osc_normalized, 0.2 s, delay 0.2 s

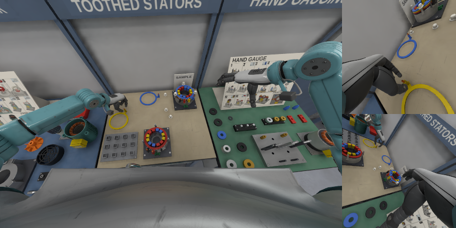R 409 -255 255, 0 0 -100, 70 71 0, 96, tips 15 -30 112, 21 123 113, 4 124 114. L 494 283 43, -1 0 -100, -91 41 1, 14, tips 15 -27 124, 15 -67 126, 6 -44 74. Base. Camera 110 0 612, 51 0 -86, 0 -100 0

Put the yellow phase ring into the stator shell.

[0.000, 0.000, 0.000, 0.000, 0.000, 0.000, -1.00, 0.000, 0.000, 0.000, 0.000, 0.000, 0.000, 0.000, 0.000, 0.000, -0.001, 0.000, -0.005, 0.000, 0.000, 0.000, 0.72, 0.000, 0.000, 0.000, 0.000, 0.000, 0.000, 0.000, 0.000, 0.000, 0.000, 0.000, 0.000]
